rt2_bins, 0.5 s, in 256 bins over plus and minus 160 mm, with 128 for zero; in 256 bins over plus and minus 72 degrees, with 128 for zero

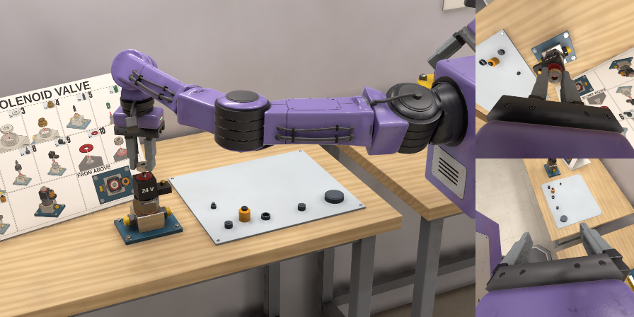R 304 29 1173, 19 72 -67, 98 -13 14, 94. L 447 651 1003, 0 0 -100, 50 87 0, 27. Base. Camera -1035 912 1782, 85 -27 -46, -31 -95 -2

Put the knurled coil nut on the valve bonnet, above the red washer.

0 128 128 128 128 128 128 0 128 128 121 128 128 128 195 128 128 128
